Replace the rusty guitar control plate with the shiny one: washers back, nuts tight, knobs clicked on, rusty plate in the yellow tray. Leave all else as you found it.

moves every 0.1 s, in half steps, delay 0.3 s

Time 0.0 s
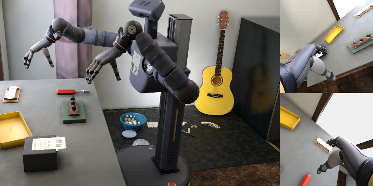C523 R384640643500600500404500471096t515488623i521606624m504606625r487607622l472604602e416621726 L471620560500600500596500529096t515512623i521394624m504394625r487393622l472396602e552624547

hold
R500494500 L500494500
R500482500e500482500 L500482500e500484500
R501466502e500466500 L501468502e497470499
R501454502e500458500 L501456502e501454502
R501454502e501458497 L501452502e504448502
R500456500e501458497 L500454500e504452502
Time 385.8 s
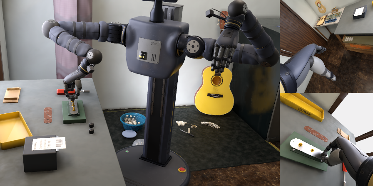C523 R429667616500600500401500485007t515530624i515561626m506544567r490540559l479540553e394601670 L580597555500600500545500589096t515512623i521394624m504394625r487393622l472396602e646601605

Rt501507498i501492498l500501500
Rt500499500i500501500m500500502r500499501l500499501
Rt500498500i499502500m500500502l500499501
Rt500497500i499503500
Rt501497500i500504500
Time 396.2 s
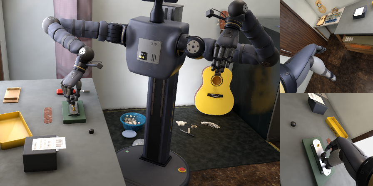C523 R432666604500600500441500419013t515527624i515567626m506544570r490540564l478540558e391599681 L580597556500600500545500589096t515512623i521394624m504394625r487393622l472396602e646601605

Rm500500502
Rm500500502
Rt500505500i500494500
hold
R500502500t500505500i500493500
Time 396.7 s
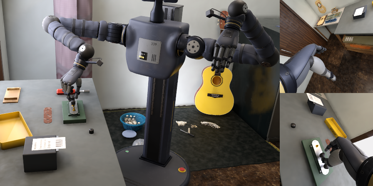C523 R432663604500600500441500419013t515527624i515567626m507543573r490540566l479539559e391598682 L580597555500600500545500589096t515512623i521394624m504394625r487393622l472396602e646601605

Rt500505500i501493500
R500502500t500504500i501493500
R500504500t500505500i501493500
R500504500t500505500i501494499
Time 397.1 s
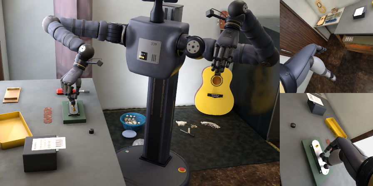C523 R432663604500600500441500419004t515533624i516559626m507543574r490540566l479539559e391598682 L580597556500600500545500589096t515512623i521394624m504394625r487393622l472396602e646601605

R500504500t500505500
R501508502t499505500
R501512502t500503500
R501516502t501507497i501491497m500500499r500500499l500500499
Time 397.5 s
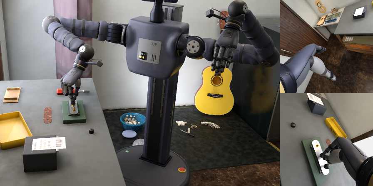C523 R432664604500600500441500419000t515538625i517553626m507543574r490540566l479539559e391598682 L580597556500600500545500589096t515512623i521394624m504394625r487393622l472396602e646601605

R498522501t501507497m500500498r500500498
R499526503m500500497l500500498
R499528503r500500498
R500528504
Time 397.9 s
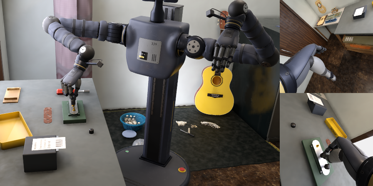C523 R432664603500600499441499419000t515539625i516553626m507543574r490540565l479539559e391599681 L581597556500600500545500589096t515512623i521394624m504394625r487393622l472396602e646601605

hold
hold
R500516504t501506498i501494498
R500506504t501499499i500502499m500500501r500500501l500500501e500494500
R499502503t501491500i499511500m500500503r500500502l500500502e502492499
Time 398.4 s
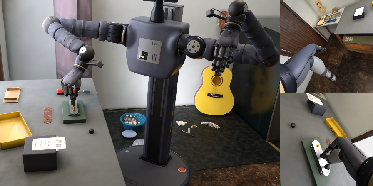C523 R432665603499600499441498419000t514538624i516552626m507543571r490540563l479539557e391599681 L581597556500600500545500589096t515512623i521394624m504394625r487393622l472396602e646601605

Rt500488500i498514499
Rt500487501i498515500r500500502
R500504500
R500510500t500498500i500503500
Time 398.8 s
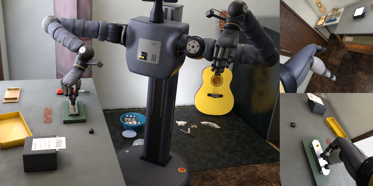C523 R432665604500600500441500419005t515532624i516560625m507543574r490540565l478539559e392598681 L580597555500600500545500589096t515512623i521394624m504394625r487393622l472396602e646601605

R500512500
R500512500i500499500
R501512502
hold
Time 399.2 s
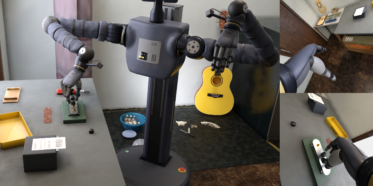C523 R432666604500600500441500419016t515526624i515568625m507544574r490540566l478539559e391599681 L580597555500600500545500589096t515512623i521394624m504394625r487393622l472396602e646601605

R500502500
hold
hold
Rt500503500i500497500
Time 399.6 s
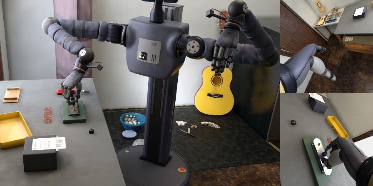C523 R432668604500600500441500419015t515526624i515568625m507544574r490540566l478539559e391600681 L580597556500600500545500589096t515512623i521394624m504394625r487393622l472396602e646601605

Rt500504500i500496500
Rt500504500
Rt500504500i500496500
Rt500504500i500496500
Rt500499500i500496500
Rt500502499i500498499
Rt501509497i501492497m500500498r500500498l501500499
Rt501516495i502486495m500500497r500500497l501500497
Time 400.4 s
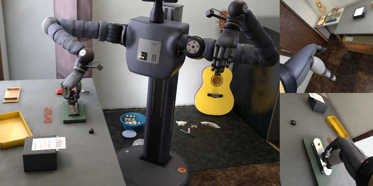C523 R432668604500600500441500419008t515531625i515563625m507543574r490540566l478539559e391600681 L580597556500600500545500589096t515512623i521394624m504394625r487393622l472396602e646601605

Rt502517495i503485495
Rm500500497r500500497
R500498500m500500497r500500497l501500498
R500496500m500500497l501501498
R502494499m500500497r500500497l500501498
R502492499m500500497l500500498
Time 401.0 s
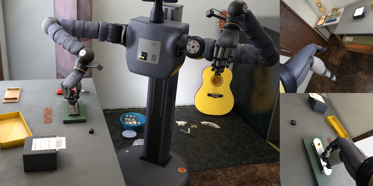C523 R432668604500600500441500419006t515532624i516561625m507544571r490540563l479539556e391600681 L580597556500600500545500589096t515512623i521394624m504394625r487393622l472396602e646601605

Rm500500497r500501497l500500498
hold
Rm500500497r500501498l500501498
hold
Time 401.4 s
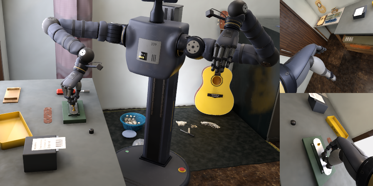C523 R432668604500600501441501419006t515532624i516562625m507544567r490540559l479540554e391600681 L580597555500600500545500589096t515512623i521394624m504394625r487393622l472396602e646601605

Rt501512496i501489496r500501499
Rt500504499i500496499m500500501r500500501l500500501
Rt500499500i500501500m500500502l500499501
R500494500t500498500i500502500
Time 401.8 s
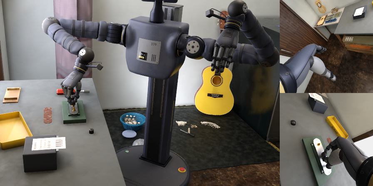C523 R432668604500600501441501419006t515532624i516562625m507544563r490541557l479541552e391600681 L580597555500600500545500589096t515512623i521394624m504394625r487393622l472396602e646601605

Rt501497500i501504500
Rt500497500i500504500
Rt500494500i499505500m500500504r500500502l501499503
Ri499504500m500500506r500498503
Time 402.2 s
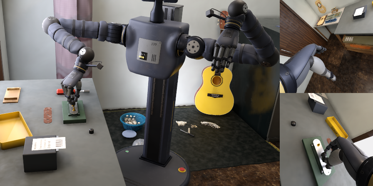C523 R432667604500600500441500419009t515530624i516563625m507544565r490541558l478540553e391599681 L580597556500600500545500589096t515512623i521394624m504394625r487393622l472396602e646601605

Ri499503500m499500506r500499506
Rm499500505l500500502
R500498500m500500502
R500484500m500500502r500500502l500500502
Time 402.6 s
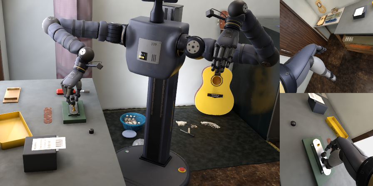C523 R432667604500600500441500419018t515524624i516569625m507544571r491539561l479539555e391599681 L580597556500600500545500589096t515512623i521394624m504394625r487393622l472396602e646601605

R502470496
R515470479l500500502
R529474456m500500501r499501501
R542486431l500500502e523478417
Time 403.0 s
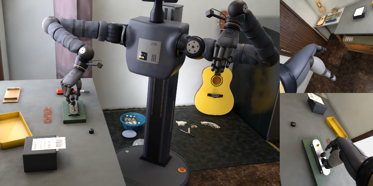C523 R432664604500600500441500419018t515523624i515570625m506543573r491540565l479539557e391599681 L580597555500600500545500589096t515512623i521394624m504394625r487393622l472396602e646601605

R551494416500498500500e536486399
R556498413e542492401
R556500413e546496407
R553502412497498499500e552502413
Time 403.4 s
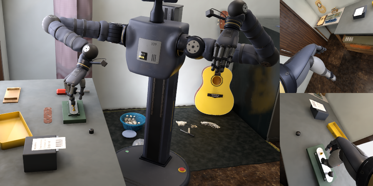C523 R439660592500600501441500419018t515523624i515570625m506543574r490540566l478539559e395595670 L580597556500600500545500589096t515512623i521394624m504394625r487393622l472396602e646601605

R553508415e553506422
R546530426500498500500
R537552442500498500500
R521554466
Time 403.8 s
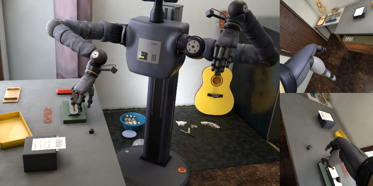C523 R453661570500600500442500418018t515523624i515570625m506543574r490540566l478539560e408595644 L580597556500600500545500589096t515512623i521394624m504394625r487393622l472396602e646601605

R506544487
R499526498
hold
hold
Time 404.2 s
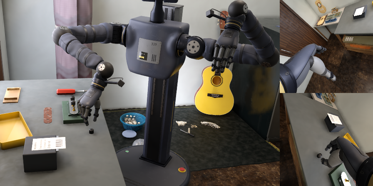C523 R458671561500600501443501418018t515523624i515570625m506543574r490540566l478539560e415602636 L580597555500600500545500589096t515512623i521394624m504394625r487393622l472396602e646601605

hold
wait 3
R503512501
R504524500
R503528501
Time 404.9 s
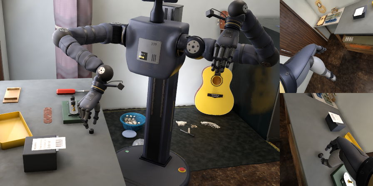C523 R458672561500600500443500418018t515523624i515570625m506543574r490540566l478539560e415602636 L580597556500600500545500589096t515512623i521394624m504394625r487393622l472396602e646601605

R501524502e504506495
R500518500
R500512500
R500508500
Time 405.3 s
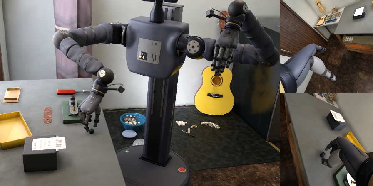C523 R459677561500600500443501418018t515523624i515570625m506543574r490540566l478539560e415605635 L580597555500600500545500589096t515512623i521394624m504394625r487393622l472396602e646601605

hold
hold
hold
Rt500505500i500496500
